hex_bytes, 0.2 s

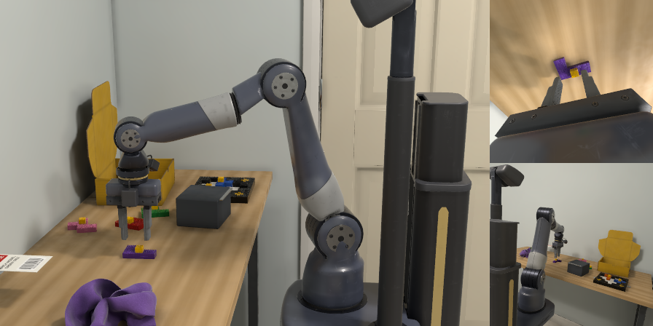R -245 531 1405, 0 100 0, 100 0 -9, 40. Base. Camera 585, 0 26 97, 100 1 0

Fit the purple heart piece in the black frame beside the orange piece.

7FD81E82F800800800A39800800800
